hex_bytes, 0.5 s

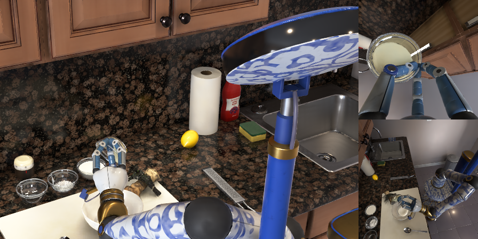R -161 803 1358, -13 -45 89, -11 -88 -46, 0, tips 0 -10 145, 3 3 146, -7 1 146. Camera 1100, 1 47 88, 100 -3 0

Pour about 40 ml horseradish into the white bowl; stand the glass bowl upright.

83765F7638E88267FECDF800800800800800800800800800
